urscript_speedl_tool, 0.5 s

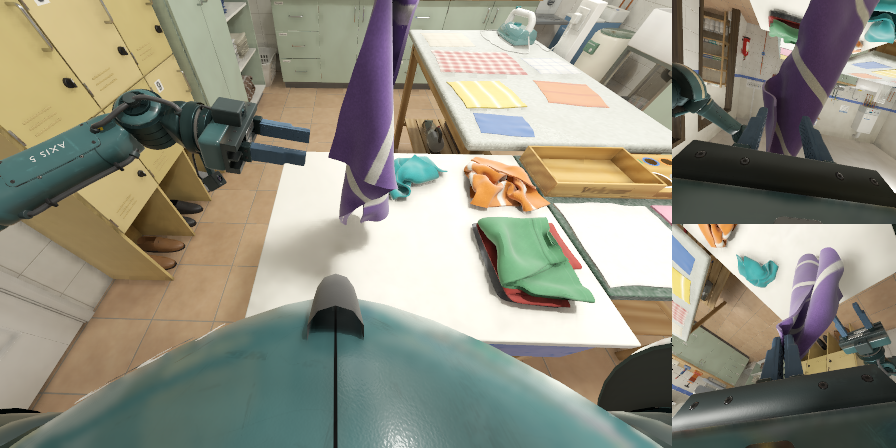R 73 14 344, -4 90 43, -54 34 -77, 4. L -54 213 317, 99 17 -4, 4 0 100, 45. Base. Head 0 52. Camera 1332, 0 78 62, 100 0 0

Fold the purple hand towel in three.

speedl(in_tool([0.000, 0.000, 0.000, 0.00, 0.00, 0.00]), a=5) # right
rq_move(255) # right
speedl(in_tool([-0.019, -0.002, 0.079, 0.00, 0.00, 0.00]), a=5) # left
rq_move(150) # left
set_base([0.000, 0.000, 0.000])
set_head([0.00, 0.00])
